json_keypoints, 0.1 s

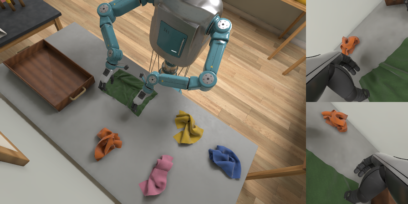R 575 -153 862, 0 0 -100, 100 1 0, 52, tips 15 13 125, 21 80 126, 4 80 125. L 559 87 862, 0 0 -100, -100 0 0, 52, tips 15 -13 124, 21 -80 125, 4 -80 125. Base. Camera 949 357 1792, -44 -20 -87, -60 79 12
{"right": {"points": [574.8, -153.2, 981.9, 538.8, -153.6, 861.9, 610.6, -153.0, 861.8], "thumb": [15.2, 13.3, 124.5], "index": [21.2, 80.0, 125.7], "middle": [4.2, 80.4, 125.4]}, "left": {"points": [559.4, 86.7, 982.5, 523.4, 86.9, 862.5, 595.1, 87.1, 862.4], "thumb": [14.8, -13.2, 124.1], "index": [21.2, -80.0, 125.0], "middle": [4.1, -79.9, 124.9]}, "base": [0.0, 0.0, 0.000]}

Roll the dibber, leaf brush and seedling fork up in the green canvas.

{"right": {"points": [573.8, -158.2, 961.9, 537.5, -159.2, 841.9, 609.9, -157.3, 841.8], "thumb": [15.4, 13.7, 124.5], "index": [21.2, 80.2, 125.7], "middle": [4.2, 80.9, 125.4]}, "left": {"points": [557.5, 85.7, 962.5, 521.3, 85.9, 842.6, 593.1, 86.1, 842.4], "thumb": [15.0, -13.0, 124.1]}, "base": [0.0, -0.1, 0.000]}
